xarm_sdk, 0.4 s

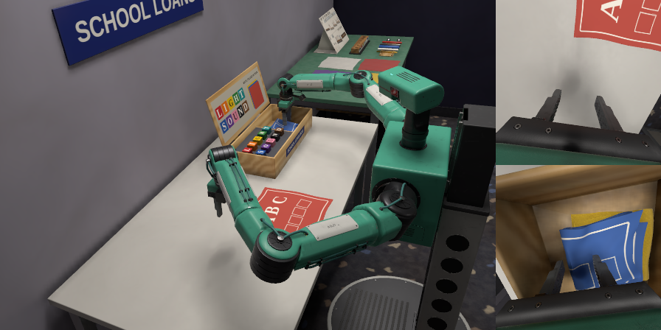R 689 -589 50, 0 0 -100, 0 100 0, 50. L 550 325 153, 0 1 -100, -100 -1 0, 60. Base. Camera 14 1220 961, 39 -76 -52, -91 -42 -7
right.set_servo_cartesian([689.3, -589.5, 49.5, 179.7, -0.1, -179.7])
right.set_gripper_position(386)
left.set_servo_cartesian([549.6, 324.7, 153.3, 179.9, 0.5, -89.6])
left.set_gripper_position(460)
base.move(0.0, 0.0, 0.0)

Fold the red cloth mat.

right.set_servo_cartesian([689.0, -594.5, 86.4, 179.8, -0.1, -179.7])
base.move(0.0, -0.1, 0.0)
